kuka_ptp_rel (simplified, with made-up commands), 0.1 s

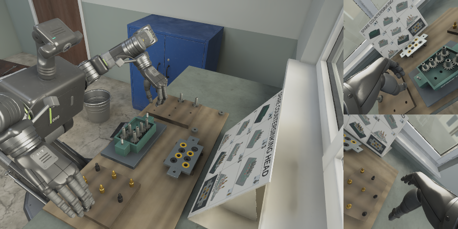R joints 143 63 -89 95 -91 90 -148, 549 -353 166, 0 0 -100, 100 -1 0, 96, tips 15 -12 123, 21 106 124, 4 106 125, -13 107 122, -28 104 102. L joints 144 44 -93 113 89 -81 64, 516 124 125, 4 -3 -100, -99 13 -4, 19, tips 15 -29 125, 24 -64 125, 6 -64 125, -10 -41 65, -22 -40 59. Torso joints 107. Base. Camera 875 -550 633, -31 74 -60, 91 42 5

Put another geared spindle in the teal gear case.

L: PTP_REL {A1 0.08, A2 2.66, A3 -0.49, A4 -0.77, A5 0.07, A6 -0.13, A7 -3.49}
L: GRIP(20.0)
